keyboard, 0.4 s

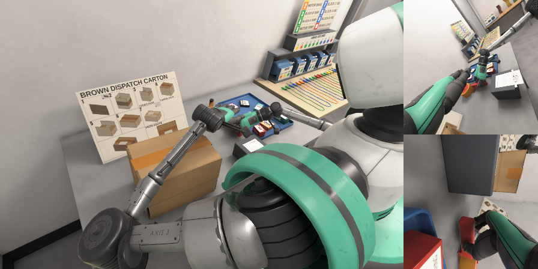R 207 658 807, -55 64 53, -69 0 -72, 17, tips 16 28 124, 23 61 126, 5 59 124, -10 43 56, -22 41 51. L 115 475 555, 11 96 26, -42 28 -86, 30, tips 55 -104 74, 27 -144 97, 4 -153 102, -18 -145 97, -39 -123 85. Base. Camera 692, 5 66 75, 100 -7 0

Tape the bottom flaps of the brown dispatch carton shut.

R> z6 thumb -2 -21 6 index 1 13 4 middle 0 10 3 L> x1
